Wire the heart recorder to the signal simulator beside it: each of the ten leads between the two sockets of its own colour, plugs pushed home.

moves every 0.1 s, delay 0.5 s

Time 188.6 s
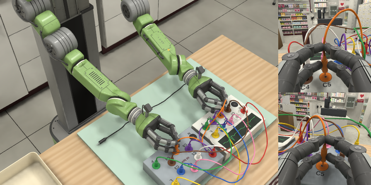C549 R527748407575503434434490425000t518495648i518507647m482508647r482486647e427714495 L571746445556500417418505444000t518505647i518492647m482490646r482512646e495719557

R499503501 L499503501
R499506501 L499506501
R499508501 L499508501
R499509501 L499509501
L500508501
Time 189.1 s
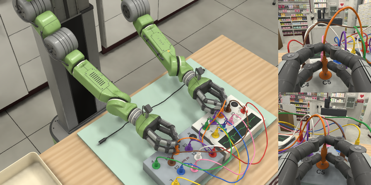C549 R527748407575503434434490425000t518495648i518507647m482509647r482486647e427714495 L571746445556500417418505444000t518505647i518492647m482490646r482512646e496719557

R499506500
hold
hold
R499503501500500501500m500488495 L500503501
R499501500t500504497i500493496m500493496r500508497 L500501501501500500500t500496498i500507497m500505498r500494498
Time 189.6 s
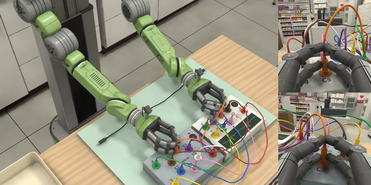C549 R527749407575503434434490426000t518495648i518507647m482509647r482487647e428714494 L571748445556499417418506444000t518505647i518492647m482490646r482512646e496719556

Rt500495498i500502498m500501498r500502498 Lt500505498i500498498m500499499r500500499
R499500500500500500500t500489499i500509499m500507499r500498499 L500501501500500500500t500511499i500492499m500494500r500504500
R500495500502500498500t500489500i500511500m500508500r500498500 L500497500500500502500t500512499i500491499m500494500r500504500
R501489500504500497500i500510501m500507501r500498500 L501491498500500504500i500492500m500494501r500504500
R502483500506500496500t500497500i500504500 L500486498500500505500t500503501i500496501m500497501
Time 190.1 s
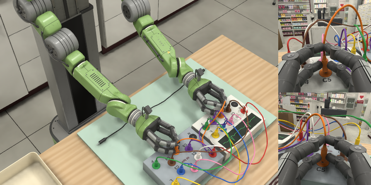C549 R527749407575503434434489425000t518495647i518507647m482509647r482486647e428714494 L571748445556499417418506444000t518505647i518492647m482490646r482512646e496719556

R501484500505499496500m500501500 L500486498500500504500r500501500
R500490500503499497500i500499500 Lm500497501
L500498500501500501500m500499500r500499500
Lm500501500
R500499501 Lm500501500
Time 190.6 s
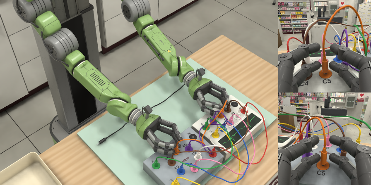C549 R528745406575504434434497425018t518483647i518517647m482517647r482483647e427714495 L572745444556503417417501444018t518517647i518483646m482484646r482517646e495719557

hold
hold
hold
hold
R500499501501501500500t500505500i500495500m500495500r500505500 L499498500499500500500t500494500i500506500m500505500r500496501
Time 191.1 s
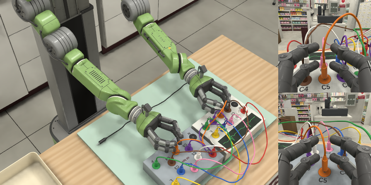C549 R528744406576504435435499424017t518483646i518517647m482516647r482483647e427713495 L572744444556504418417501444018t518517647i518483647m482483647r482516646e495718557

hold
R500499501t500505500i500495500m500495500r500505500 Lt500494500i500506500m500505500r500495500
Rt500505500i500495500m500495500r500505500 L499499500t500494500i500506500m500505500r500494500
Rt500505500i500495500m500495500r500505500 Lt500494500i500506500m500505500r500494500
Rt500505500i500495500m500499500r500505500 Lt500494500i500506500m500506500r500494500
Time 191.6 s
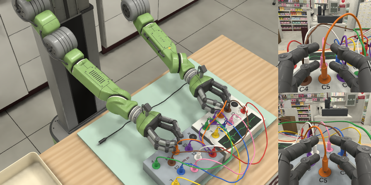C549 R528744406575504434434500425016t518484646i518516647m482516647r482484647e427713495 L572744444556504418417500444016t518516647i518484647m482484647r482516647e495718557

Rt500505500i500494500r500501500 Lt500493499i500507499m500501499r500499499
Rt500502499i500495498m500493497r500506497 Lt500492499i500508499
R500500501t500509495i500485492m500482492r500517492 L499500501t500492496i500510495m500509496r500491496
R499501501t500519489i500472483m500469483r500530483 Lt500483491i500524488m500523490r500477490
R499501501t500521488i500471481m500467481r500532481 L499501501t500474484i500535477m500534480r500466480
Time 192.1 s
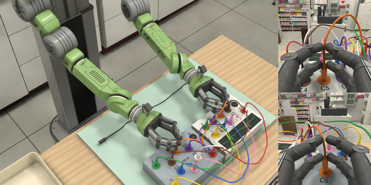C549 R528744406575504434434500425000t518493647i518508647m482511647r482490647e427713495 L572744444556503417417500444001t518508648i518491648m482490648r482510648e495718557

R499503501t500521488i500471481m500467480r500532480 L499503501t500472482i500539474m500537477r500463476
R499507501t500522487i500468479m500464478r500535478 L499507501
R499511501500500500500 L499511502t500476485
R498517502 L498516502
R497522502 L498521502i500535476
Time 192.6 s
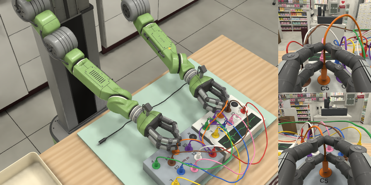C549 R528744406575504434434500425000t518495646i518505646m482509646r482492646e427713495 L572744444556503417417500444000t518503647i518494647m482492647r482508647e495718557

R497526502m500465477 L499525502
R497529502 L499526502
R498526502
Rm500464477
L499525502
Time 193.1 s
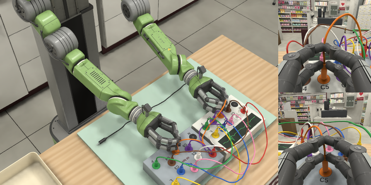C549 R528744406575501434434500425000t518495646i518505646m482508647r482492646e429714494 L571745444556501417417500444000t518503647i518494647m482492647r482508647e496718555

hold
hold
R499513501502500502500t500519488i500471481m500467479r500531480e494507505 L499513501502500501500t500479486i500532479m500533479r500467479e498502503
R500502501501500500500t500508495i500486492m500482490r500517491 L499502500500500500500t500492494i500517490m500518490r500482490e495501506
R500500500500500500500t500494500i500505499m500501498r500498498 L499500500t500507499i500497498m500499498r500501498e496501506
Rt500489501i500512501m500508500r500491500 L499500501t500512500i500489500m500492500r500509500e498500503
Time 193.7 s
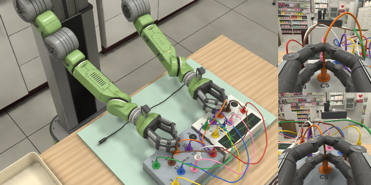C549 R528746407575499434434500425000t518495646i518505646m482509647r482492646e429714493 L571745444557499418418500443000t518503647i518494647m482491647r482508647e497718554

Rm500508500r500491500 Lt500513501i500487501m500492500r500510500e500499501
R497499503m500509501r500491501 L498499503t500510501i500490501m500492501r500510501
R493493507501500502500m500504500r500496500 L494494508501500501500t500503500i500496500m500493500r500504500
R488490511504500504500m500501500r500500501 L491490513504500503500t500499500i500501500r500501500
R485485514507500508500m500499500 L488484516509501506500i500502500m500499500r500498500
